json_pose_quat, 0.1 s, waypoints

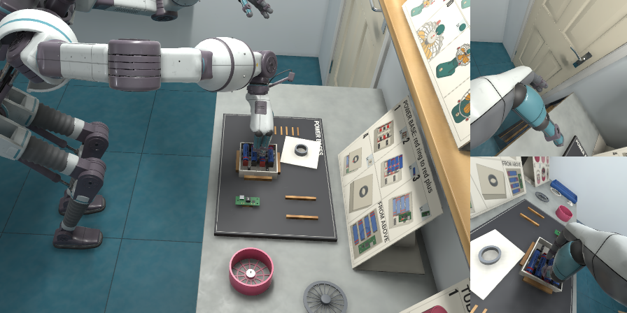R 752 -405 71, 1 -1 -100, -14 -99 1, 9, tips 21 38 153, 23 79 155, 9 54 93. L 797 83 250, 55 -70 -46, -59 -72 37, 119, tips 21 14 152, 30 -130 154, 6 -130 154. Base. Camera 521 -1450 1131, 10 69 -72, 99 -10 4
{"right": {"position": [0.752, -0.405, 0.071], "rotation": [0.003, 0.998, -0.068, 0.004], "gripper": 0.009, "thumb": [0.021, 0.038, 0.153], "index": [0.023, 0.079, 0.155], "middle": [0.009, 0.054, 0.093]}, "left": {"position": [0.797, 0.083, 0.250], "rotation": [0.321, 0.831, -0.199, 0.409], "gripper": 0.119, "thumb": [0.021, 0.014, 0.152], "index": [0.030, -0.130, 0.154], "middle": [0.006, -0.130, 0.154]}, "base": [0.000, 0.000, 0.000]}

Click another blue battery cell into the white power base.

{"right": {"position": [0.737, -0.403, 0.073], "rotation": [0.003, 0.998, -0.069, 0.005], "thumb": [0.021, 0.037, 0.153], "index": [0.023, 0.080, 0.155]}, "left": {"position": [0.796, 0.083, 0.250]}}
